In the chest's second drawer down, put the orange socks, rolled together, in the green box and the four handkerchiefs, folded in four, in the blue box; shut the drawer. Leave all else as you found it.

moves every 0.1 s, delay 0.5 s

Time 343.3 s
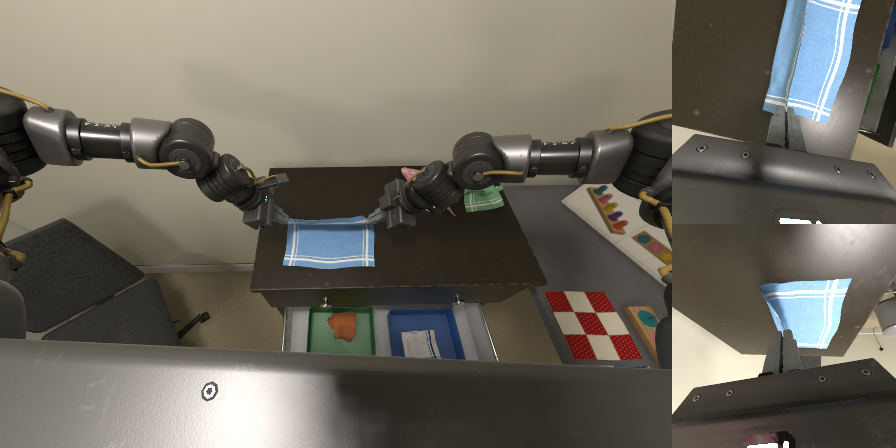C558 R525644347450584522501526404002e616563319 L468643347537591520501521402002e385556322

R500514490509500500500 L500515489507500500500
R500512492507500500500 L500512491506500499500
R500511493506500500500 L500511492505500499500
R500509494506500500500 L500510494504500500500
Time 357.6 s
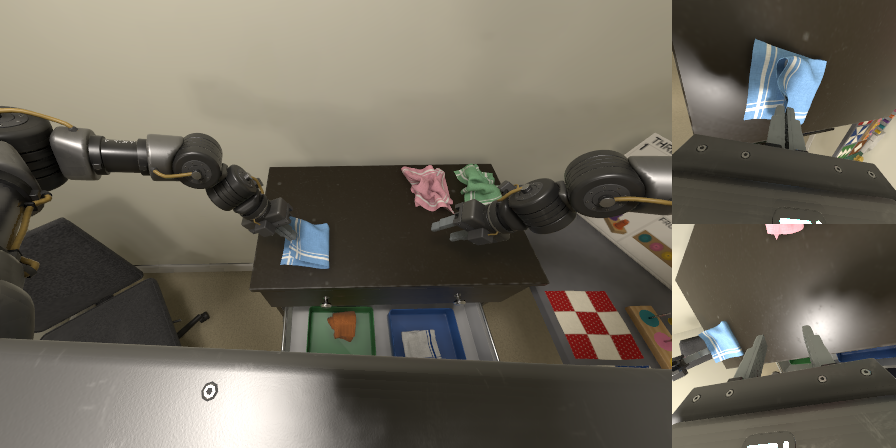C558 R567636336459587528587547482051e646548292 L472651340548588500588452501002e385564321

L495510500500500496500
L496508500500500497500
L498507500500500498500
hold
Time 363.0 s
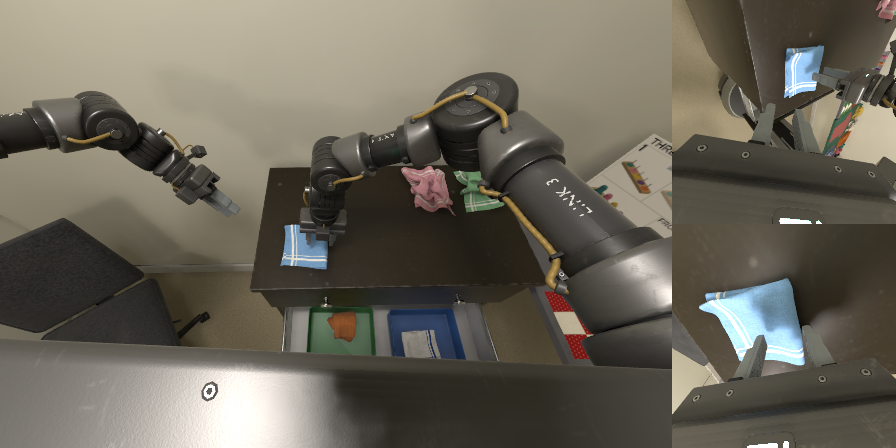C558 R490659341488599500599512503051e550557332 L438632347559579482575439477026e368550307

hold
R500500500
hold
hold
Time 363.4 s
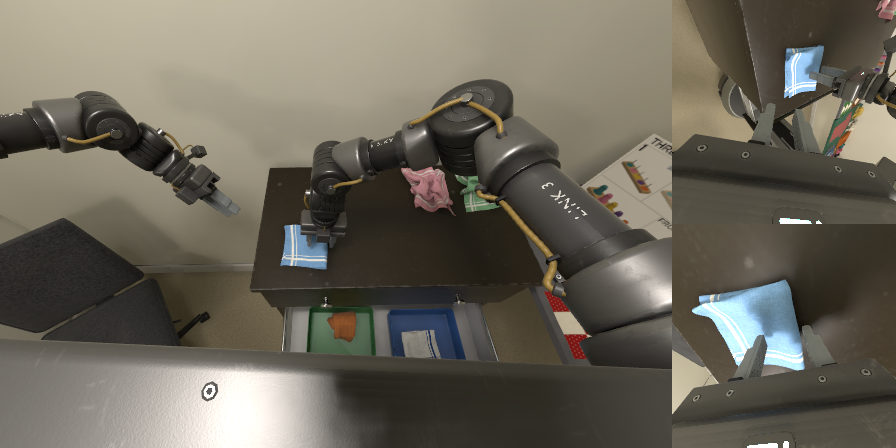C558 R490662341488599500599512502051e550559332 L438632346559579482575439477026e368550307

R500501500
R500504500
R500506500
R500507500
R500505500
R500503500
R500502500
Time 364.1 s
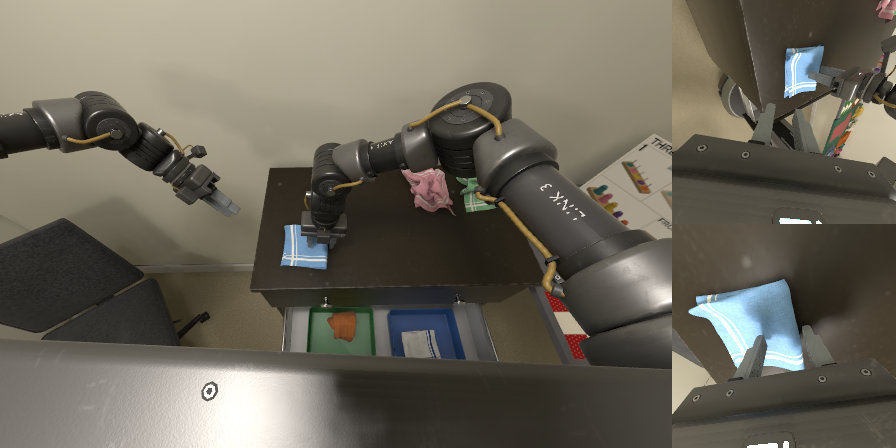C558 R490663341488599500599512502051e549560331 L438632346559579482575439477026e368550307

hold
R500501500500500500460
R500501500500500500460
R500501500500500500460
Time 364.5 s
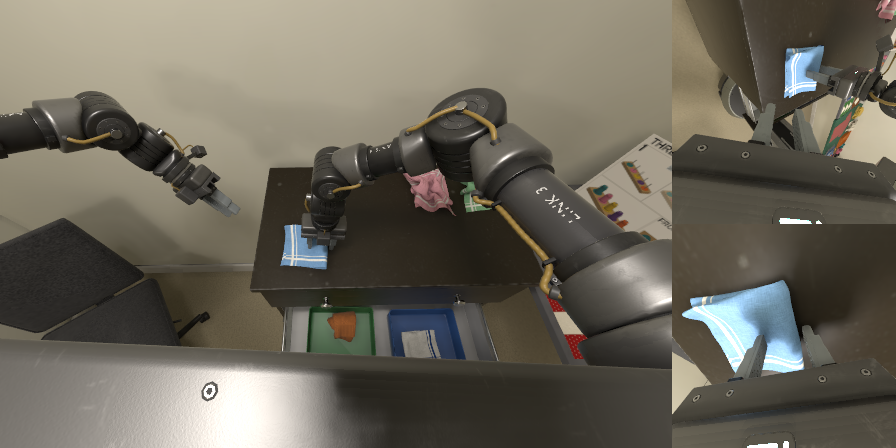C558 R490665341488599500599512502051e549561331 L438632347559579483575439477026e368550307

R500500499500500500490
R500500499500500500490
R500500499500500501495
R500501500500500501495
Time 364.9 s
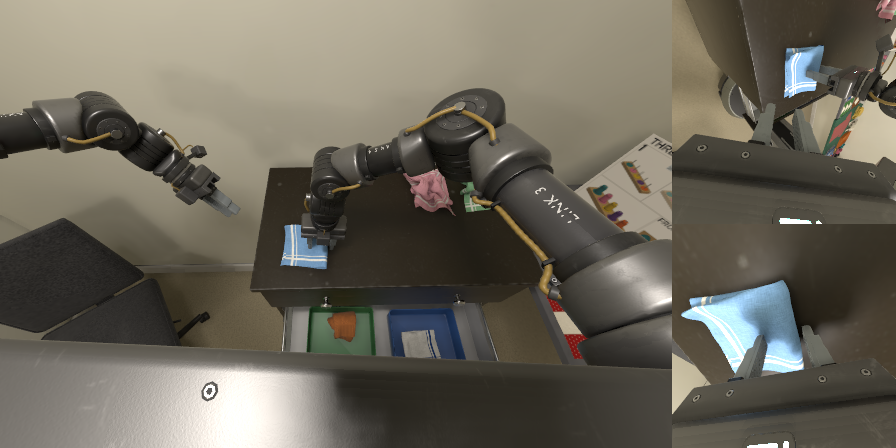C558 R490665341488599500599512502028e549561331 L438632346559579482575439477026e368550307

R500501500500500500495
R500501500
hold
hold
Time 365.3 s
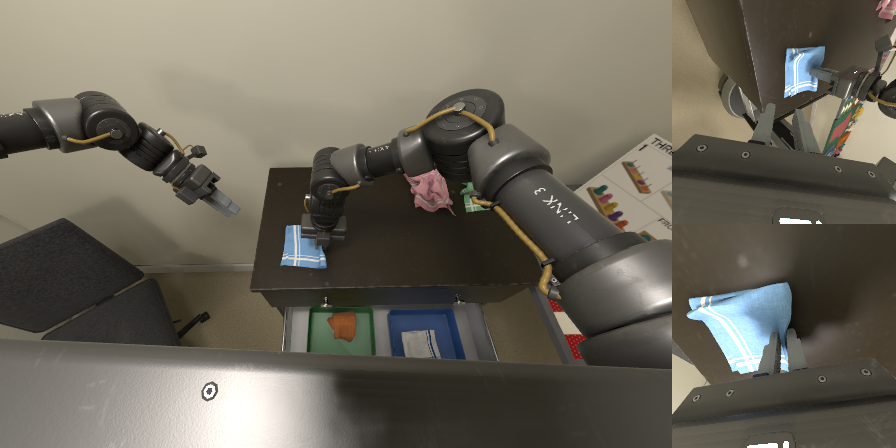C558 R490665341488599500599512502010e549562331 L438631347559579483575439477026e368550308

hold
hold
hold
hold
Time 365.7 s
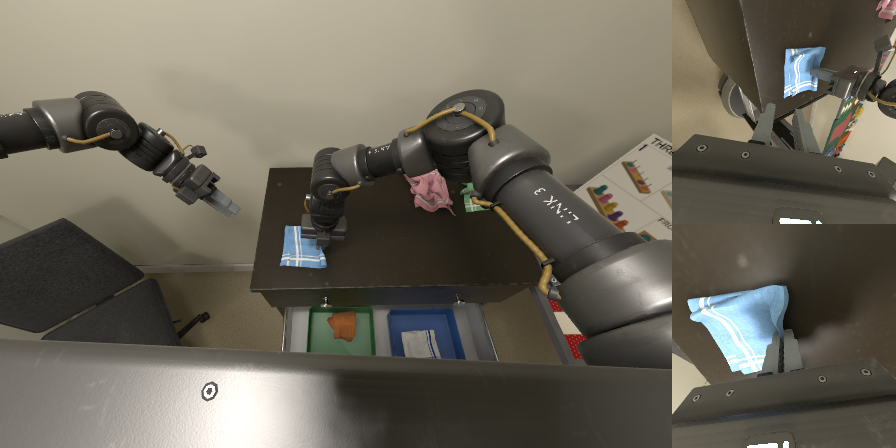C558 R490665341488599500599512502004e549562331 L438631347559579483575439477026e368550308

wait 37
R500497500
R499493500500500501500
R499488500
R499486500500500501500
R498483501501499501500
R497481500500499502500
R497480500500500502500
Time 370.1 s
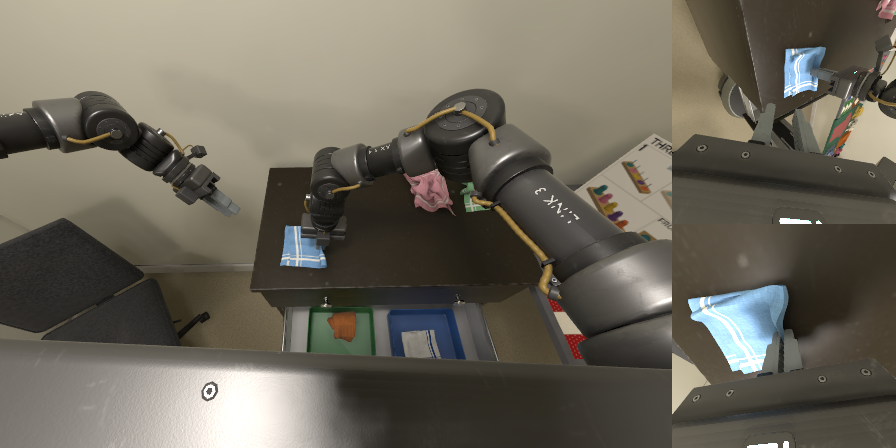C558 R490664341488599500599512502003e549561331 L438632346559579482575439477026e368550307

R497480500500500502500
R494478499501500503500
R491476498501500504500
R490475497501500504500
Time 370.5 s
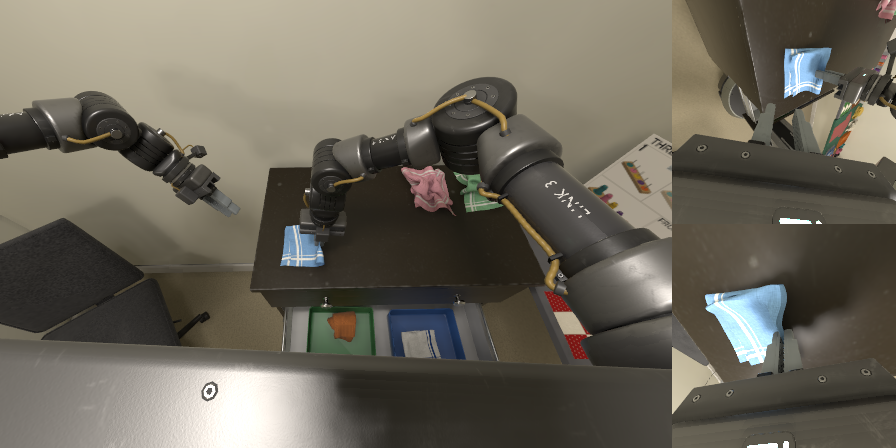C558 R489657341485599500599515502003e551557332 L438631347559579483575439477026e368550307

R491476496501500505500
R494478495501500505500
R498480493502500505500
R501482490502500505500
